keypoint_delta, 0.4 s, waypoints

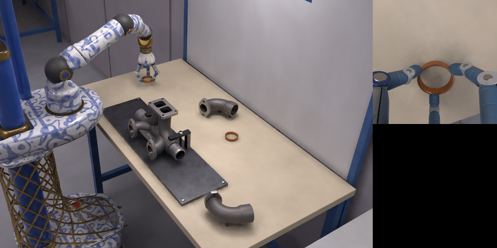R -183 1193 2090, 3 100 -4, -88 4 48, 53, tips 0 -33 145, 31 17 146, -31 17 146. Base. Camera 1231, 1 58 81, 100 -2 0

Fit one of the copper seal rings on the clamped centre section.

R460481444547452434588497421t500521492i470484486m529484486 B500500500
